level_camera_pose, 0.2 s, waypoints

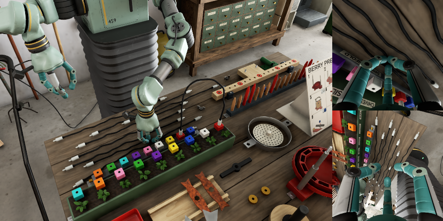R -333 503 610, 19 98 -7, -34 14 93, 36, tips 0 -27 146, 22 13 146, -22 13 146. L -74 786 636, 0 100 -1, -23 1 97, 9, tips 0 8 148, 7 -6 148, -18 -8 146. Base. Camera 802, 0 70 72, 100 0 0
R417626403519598493466514593036t500500500i500500500m500500500 L482697409500600499477501597009t500500500i500500500m500500500 B500500500

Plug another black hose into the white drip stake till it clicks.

R417626402519598493466514593036i499500500 L482698409500600500477500597000t500493497i492506495m506501498
